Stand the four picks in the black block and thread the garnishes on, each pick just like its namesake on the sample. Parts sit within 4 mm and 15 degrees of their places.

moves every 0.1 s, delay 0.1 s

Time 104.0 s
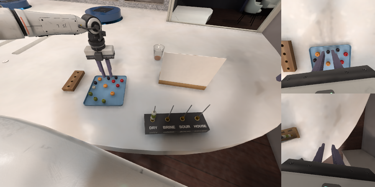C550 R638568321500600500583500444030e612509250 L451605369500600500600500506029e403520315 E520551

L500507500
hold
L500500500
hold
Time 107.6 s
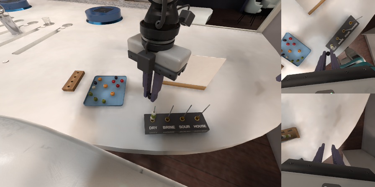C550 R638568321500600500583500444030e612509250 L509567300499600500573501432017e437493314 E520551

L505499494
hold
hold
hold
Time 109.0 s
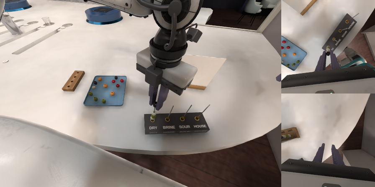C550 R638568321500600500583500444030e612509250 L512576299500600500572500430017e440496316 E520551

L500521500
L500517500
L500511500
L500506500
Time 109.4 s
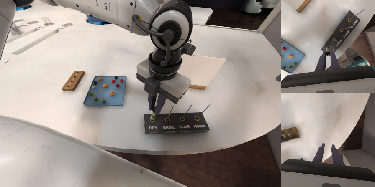C550 R638568321500600500583500444030e612509250 L512583299500600500572500430017e441498317 E520551

hold
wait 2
L500499500500500500511
hold
hold
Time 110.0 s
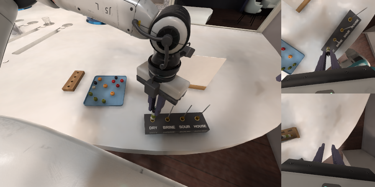C550 R638568321500600500583500444030e612509250 L512583299500600500572500430018e441499317 E520551

hold
hold
hold
L500495500
L500487500
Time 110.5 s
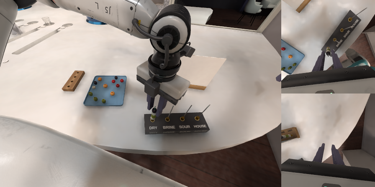C550 R638568321500600500583500444030e612509250 L512582299500600500572500430028e441498317 E520551

L500476500500499500500
L498469501
L491472504500499500500
L482481508500498500500
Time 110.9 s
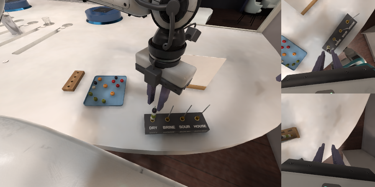C550 R637568321500600500583500444030e612509250 L510571300500600500573500431028e437495315 E520551

L469495513e467501496
L460505517500498500500
L455512519500498501500
L454516519500497501500
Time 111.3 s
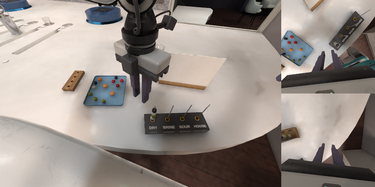C550 R638568321500600500583500444030e612509250 L495572307501600500575500433028e420498314 E520551

L454517520
L454517520500498501500
L454518519500497501500e458522485
L455518519e460520481
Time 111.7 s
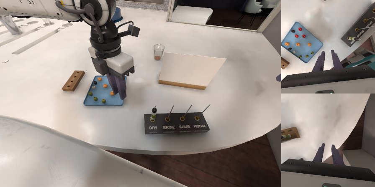C550 R638568321500600500583500444030e612509250 L475579315501600500577499436028e400508309 E520551

L455517519500498500500
L455517520500497501500
L455518520501497501500
L457518518501498501500
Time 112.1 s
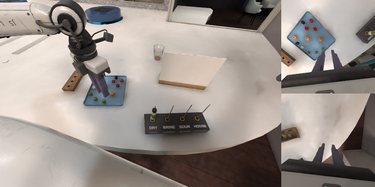C550 R638568321500600500583500444030e612509250 L455587324501600500579499439028e384519299 E520551

L463517515500498501500
L472517512500498501500
L484515508
L493510504
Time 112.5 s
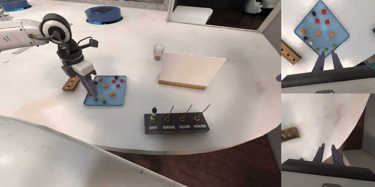C550 R638568321500600500583500444030e612509250 L443594329500600499581499441028e377525292 E520551

L497505501
hold
hold
hold
hold
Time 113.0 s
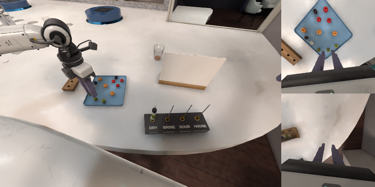C550 R638568321500600500583500444030e612509250 L442596330500600500581500441028e377526292 E520551

L501506500
L501513501
L501520501
L500523500e500501501
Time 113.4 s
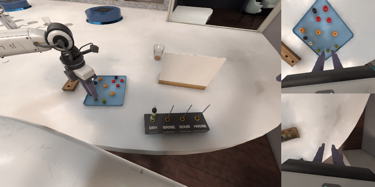C550 R638568321500600500583500444030e612509250 L442601330500600500581500441028e377527293 E520551

L500519500
L500513500
L500507500
L500502500
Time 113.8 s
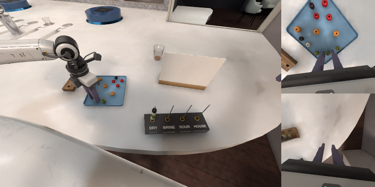C550 R638568321500600500583500444030e612509250 L442607330500600500581500441028e378527293 E520551

hold
hold
L500500500501500500485
hold
L500500500500500500500
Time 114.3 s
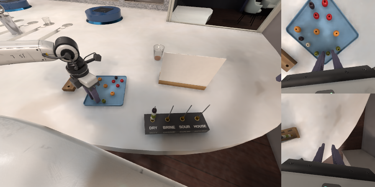C550 R638568321500600500583500444030e612509250 L442607330500600501581500441028e377528293 E520551

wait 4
L500500500500500500494
hold
hold
L500493500
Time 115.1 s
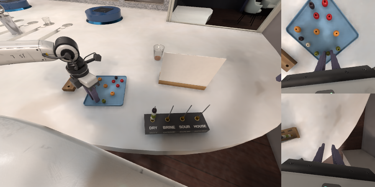C550 R638568321500600500583500444030e612509250 L442607330500600500581500441018e378527293 E520551

L501485500
L504476499
L509469497
L523468492500501500500
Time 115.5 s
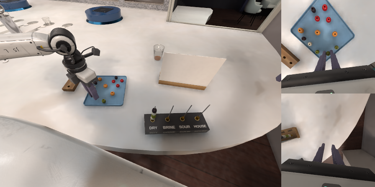C550 R638568321500600500583500444030e612509250 L444598329500600501581500441018e378526293 E520551

L536470487499502500500e521477521
L544474485499502500500e530472526
L548477484500502500500e533472526
L549479483500502499500e537474524
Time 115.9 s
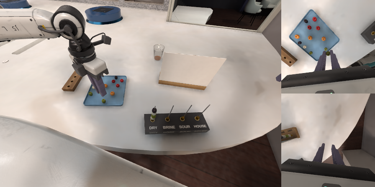C550 R638568321500600500583500444030e612509250 L462586323499600501579501439018e390514304 E520551

L549479482499502499500e539475522
L549479483499502499500e542476519
L549480483500502499500e545477516
L548480483500502499500e545478512
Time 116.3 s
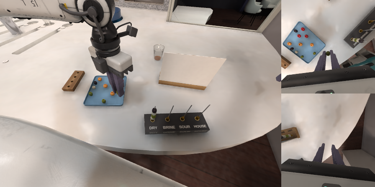C550 R638568321500600500583500444030e612509250 L483577315499600500577501436018e409503312 E520551

L548479483500502499500e546479508
L549481483500502499500e548482506
L550485483500502499500e550485503
L551490483499502499500e551488501
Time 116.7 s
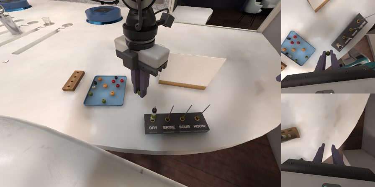C550 R638568321500600500583500444030e612509250 L504569307499600500575501434018e430495314 E520551

L550493483
L544495484500501499500
L536496487500502499500
L525498492
